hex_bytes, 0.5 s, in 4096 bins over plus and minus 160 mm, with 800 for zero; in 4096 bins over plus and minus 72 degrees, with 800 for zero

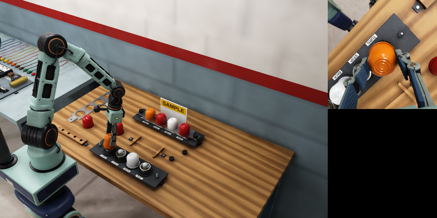R -275 1077 1227, -19 98 -9, -41 0 91, 57. Base. Camera 1190, 0 59 81, 100 1 0

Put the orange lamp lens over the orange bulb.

8247F9899800800800A53800800800
